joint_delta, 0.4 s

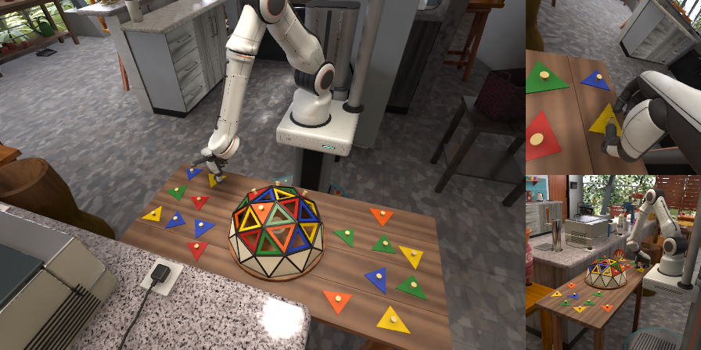R joints 29 34 124 -70 53 137, 360 -319 16, 1 -1 -100, -65 -76 0, 13, tips 25 42 154, 25 91 156, 9 62 105, -14 57 94, -30 55 84. Torso joints 541. Base. Camera 1008 186 789, -65 -29 -70, -36 93 -4

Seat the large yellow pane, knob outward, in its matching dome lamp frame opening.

R499511498495494513492t499506500i500493500m500500500r500500500l500500500 B500500500
